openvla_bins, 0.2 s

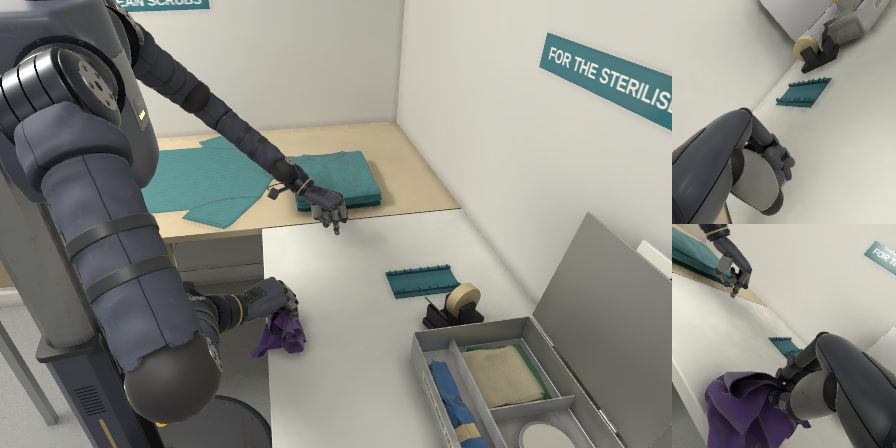R -112 182 946, 37 53 76, 63 -75 21, 1, tips 15 34 125, 22 51 126, 4 50 126, -13 47 122, -28 49 109. L 1 18 1234, 32 86 40, -85 7 53, 0, tips 21 -45 81, 17 -48 125, 6 -44 74, -10 -40 67, -22 -39 60. Base. Camera 1611, -1 -83 -56

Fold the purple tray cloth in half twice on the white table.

123 130 129 128 133 132 0 128 128 128 128 128 128 128 128 128 128 128 128 128 128 128 128 128 128 128 128 128 0 128 128 128 128 128 128 128 128 128 128 128 128 128 128 128 128 128 128
